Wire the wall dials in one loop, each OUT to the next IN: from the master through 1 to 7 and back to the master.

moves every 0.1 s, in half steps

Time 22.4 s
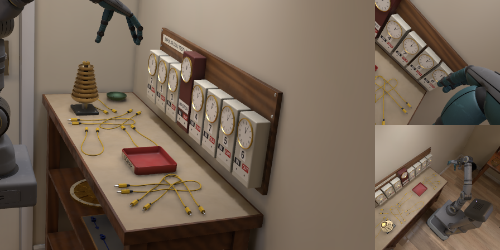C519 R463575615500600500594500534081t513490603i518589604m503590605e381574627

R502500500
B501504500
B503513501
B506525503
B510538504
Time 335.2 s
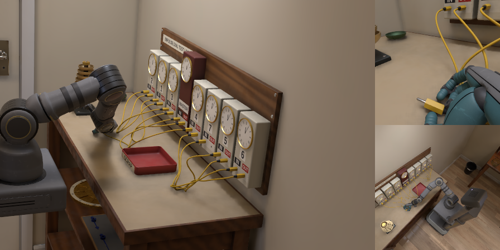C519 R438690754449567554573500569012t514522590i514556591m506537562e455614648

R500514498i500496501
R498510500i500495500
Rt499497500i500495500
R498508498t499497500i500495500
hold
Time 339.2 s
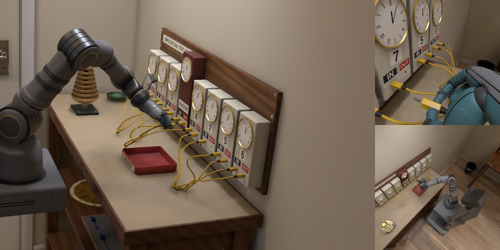C519 R501655682559577525539500408002t515527590i516545591m505538552e437587627

R586532394e503506450
R591538423e526524466
R593542458t502512494i502490493
R584540487t502514492i503488491
R565532500t502516491i503486490m500500501
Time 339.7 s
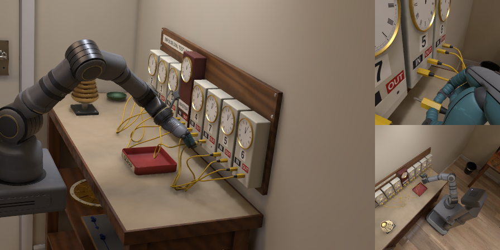C519 R522664667559577525539500408002t516527590i516545591m505538552e443592621

R540520503t502518489i504484488
R518508501t502518490
Rt502516492i503486491
Rt501511495i502490494m500501499
Rt501510495i502491494
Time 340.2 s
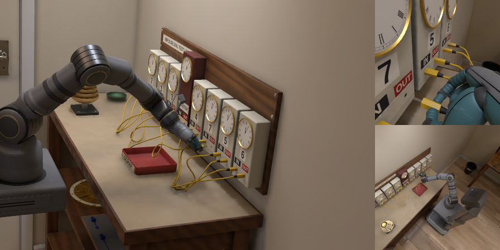C519 R525665667559577525539500408002t515527590i516545591m505538553e446595622

hold
R508500501503494496500t501508496i501492495
R512500502503490492500i501493496
R512500500503490492500t501507497i501494497m500499501
hold
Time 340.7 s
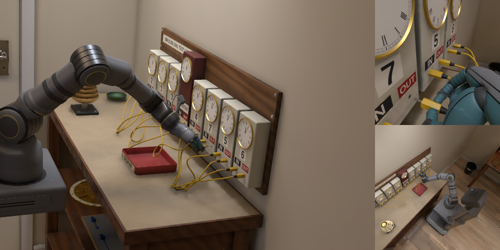C519 R527665668561574529543500410003t515526590i516545591m505538552e446595621

Rt501506497i501495497
hold
hold
R504500501t501506498
R506500501
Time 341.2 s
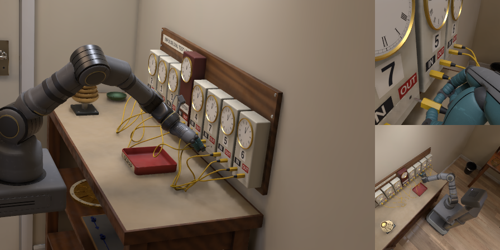C519 R527665668561574529543500410003t516526590i516546591m505538553e446595621

R508500501t501505498
R510500502i501495498
R509500504500502498500
R511500506503506496500
hold
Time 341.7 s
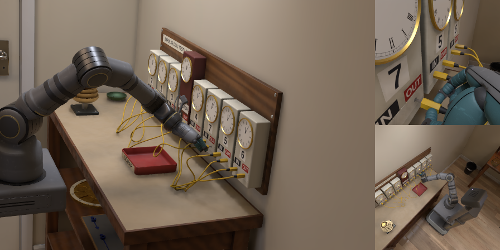C519 R529665669562573528542500409003t516526590i516546592m505538553e447596622

hold
hold
R506500499500494500500t501508497i501493496
R510502500500490500500t501514493i502488492m500500501
R514502502t502519489i504484488
